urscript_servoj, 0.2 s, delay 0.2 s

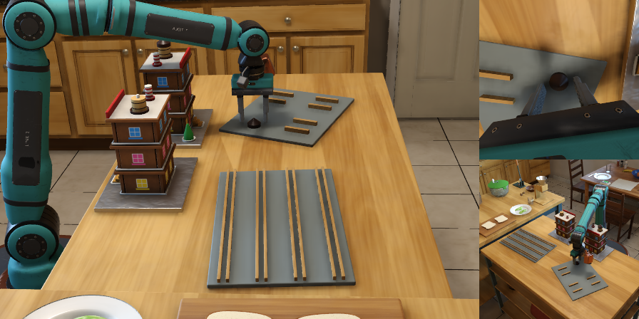R joints -31 5 100 0 74 -72, 611 335 897, 0 0 -100, -97 -23 1, 54. Base. Camera 1120 -1228 1597, -30 84 -45, 95 31 -5
servoj([-0.5467, 0.0951, 1.7493, 0.0007, 1.2989, -1.2600])
rq_move(129)
set_base([0.000, 0.000, 0.0000])

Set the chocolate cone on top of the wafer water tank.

servoj([-0.5464, 0.0994, 1.7681, 0.0009, 1.2745, -1.2603])
